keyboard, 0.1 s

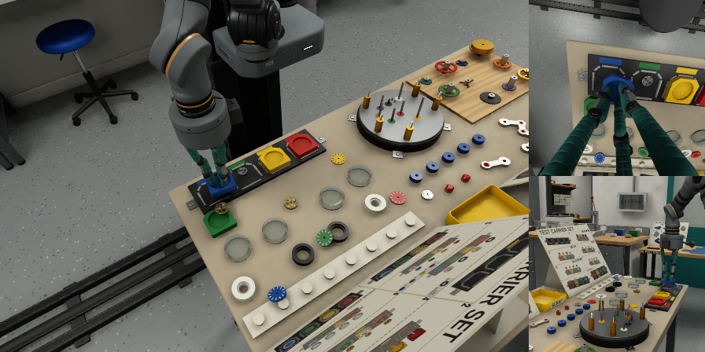R -144 564 467, 1 100 1, 16 -1 99, 19. Base. Camera 616, -6 77 64, 100 8 0

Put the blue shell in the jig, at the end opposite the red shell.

> a6 f3 s1 q2 x1
